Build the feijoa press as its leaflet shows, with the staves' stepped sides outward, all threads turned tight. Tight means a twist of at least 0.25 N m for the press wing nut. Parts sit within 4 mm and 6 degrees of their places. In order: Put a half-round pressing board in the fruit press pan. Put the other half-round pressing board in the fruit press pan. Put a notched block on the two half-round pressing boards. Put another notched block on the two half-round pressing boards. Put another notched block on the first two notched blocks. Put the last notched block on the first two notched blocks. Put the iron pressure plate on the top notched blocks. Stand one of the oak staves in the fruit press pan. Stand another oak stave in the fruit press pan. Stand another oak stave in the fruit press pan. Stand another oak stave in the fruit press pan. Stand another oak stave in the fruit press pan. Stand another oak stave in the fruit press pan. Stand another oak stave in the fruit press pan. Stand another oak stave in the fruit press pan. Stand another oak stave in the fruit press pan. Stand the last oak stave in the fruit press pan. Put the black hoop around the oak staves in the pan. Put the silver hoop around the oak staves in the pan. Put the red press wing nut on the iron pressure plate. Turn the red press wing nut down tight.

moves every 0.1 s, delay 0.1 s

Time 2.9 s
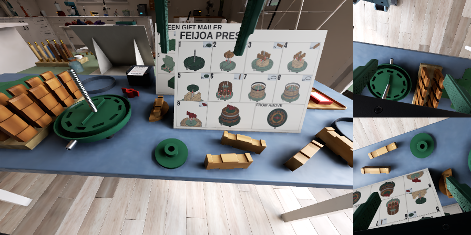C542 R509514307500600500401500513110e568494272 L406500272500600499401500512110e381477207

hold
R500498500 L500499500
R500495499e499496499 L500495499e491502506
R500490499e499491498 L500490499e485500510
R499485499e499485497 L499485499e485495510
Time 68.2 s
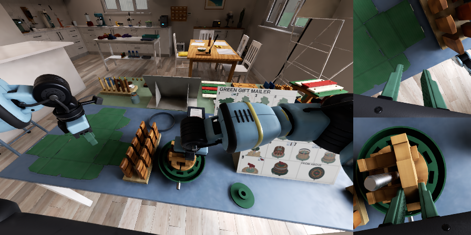C542 R512615318503596526599500486021e584541292 L418595321500600500565500424031e362540267

R501495500
R500493500
R500493499
hold
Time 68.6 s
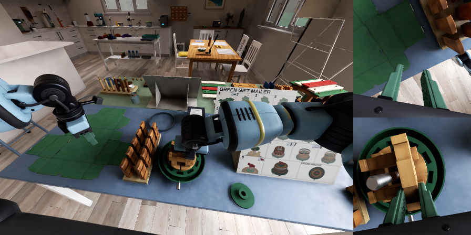C542 R512613318503597526599500486021e584540292 L418595321500600500565500424031e362540267

hold
hold
R500500501499500500500
R500500500498500500500
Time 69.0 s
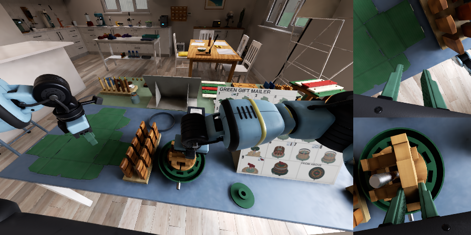C542 R512612318504597526599500486021e584540292 L418595321500600500565500424031e362540267

R499500500498499500500
R499500499498499501500
R499501499497499501500
R500502499
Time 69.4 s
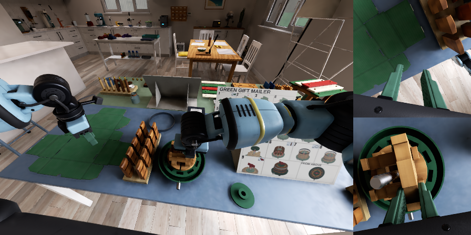C542 R512612317503597522599500487021e585541292 L418595321500600500565500424031e362540267

R500503500498500500500
R500504500
R500506499
R500499499499500500500
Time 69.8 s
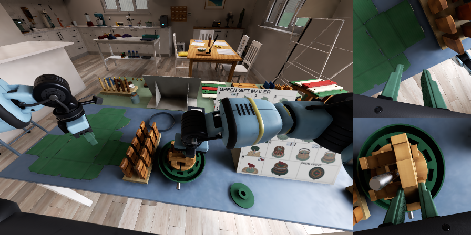C542 R512613318502598522599500487021e584541292 L418595321500600500565500424031e362540267

R500498500
hold
hold
hold
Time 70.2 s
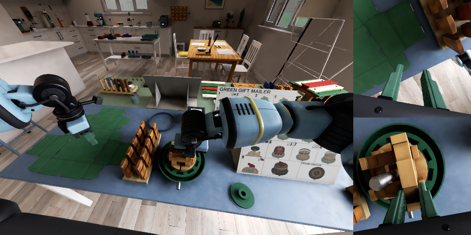C542 R512613317502598520599500487021e584541292 L418595321500600500565500424031e362540267

hold
R500498499
R500497499
hold
hold
